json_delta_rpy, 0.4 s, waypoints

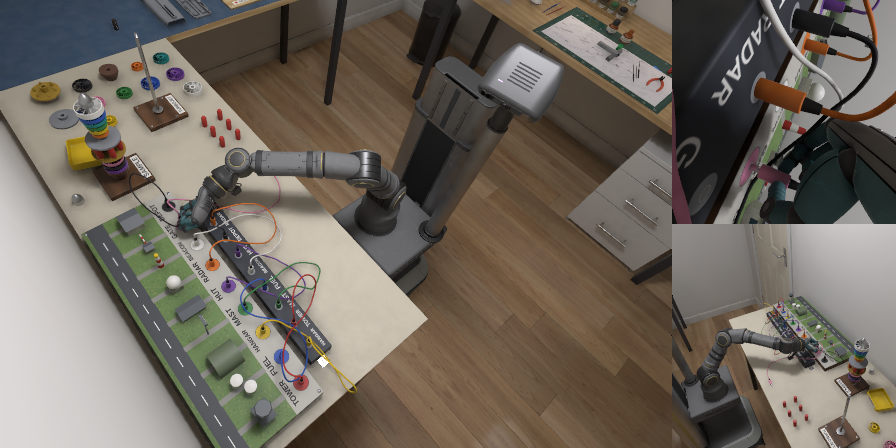R 644 -206 54, 69 -51 -52, 61 79 4, 3, tips 14 27 90, 15 46 92, 5 38 53. Base. Camera 805 411 987, -43 -33 -84, -75 65 13

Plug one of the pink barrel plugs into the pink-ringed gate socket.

{"arm": {"position": {"x": 0.0, "y": 0.0, "z": -4.0}, "rotation": {"roll": 0.0, "pitch": 0.1, "yaw": 0.2}, "grip": 0.00, "thumb": {"thumb_x": 0.4, "thumb_y": 4.6, "thumb_z": -1.5}, "index": {"index_x": 1.0, "index_y": -6.0, "index_z": -3.1}, "middle": {"middle_x": 0.0, "middle_y": -0.2, "middle_z": -0.5}}, "base": {"forward": -0.2, "left": -0.2, "turn_left": 0.0}}
